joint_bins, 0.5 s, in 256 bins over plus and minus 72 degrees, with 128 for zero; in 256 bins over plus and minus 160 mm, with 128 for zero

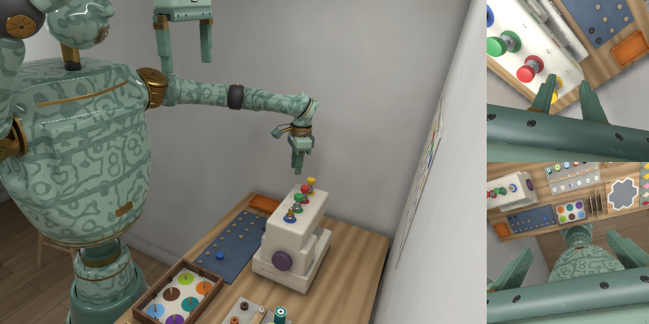R joints 149 0 -104 57 -90 137 -172, 381 11 712, 6 0 -100, 0 -100 0, 110. L joints 68 61 -57 85 118 -121 -81, 487 430 318, 2 0 -100, -60 80 -1, 36. Torso joints 430. Base. Camera 801 -520 847, -42 78 -46, 87 50 4

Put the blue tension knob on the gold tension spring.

128 128 128 128 128 128 128 255 113 139 121 163 115 150 177 82 128 128 128 128
